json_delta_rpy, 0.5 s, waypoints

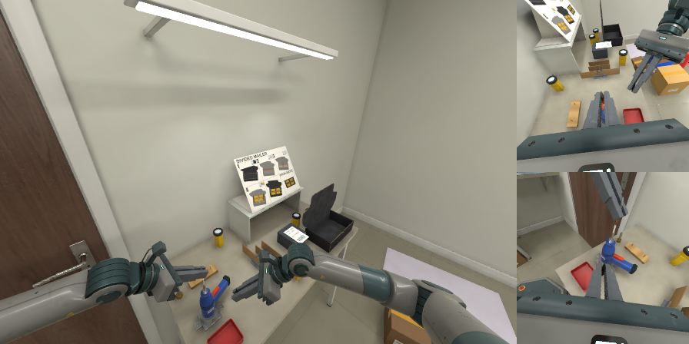R 529 -71 966, 26 69 -68, 94 -35 0, 7. L 587 30 1038, 38 -68 -63, -88 -48 0, 7. Base. Camera 144 -27 1567, 88 -27 -39, -29 -96 0

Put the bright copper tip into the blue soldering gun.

{"right": {"position": {"x": -0.1, "y": 0.0, "z": 0.2}, "grip": 0.00}, "left": {"position": {"x": 0.8, "y": 1.4, "z": -10.0}, "grip": 0.00}}
